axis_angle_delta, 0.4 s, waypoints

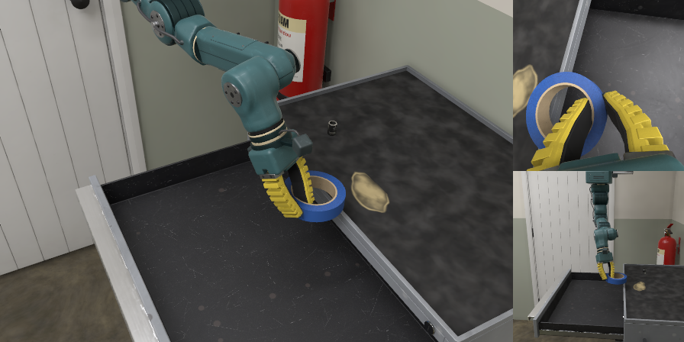R 98 -579 154, 21 -41 -88, -89 -46 0, 14. Base. Camera -286 -1164 812, 35 69 -64, 89 -45 0

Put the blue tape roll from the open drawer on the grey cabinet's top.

position: 11.5 -1.2 0.2; rotation: -0.02 -0.01 1.00 11.6; gripper: 0.5
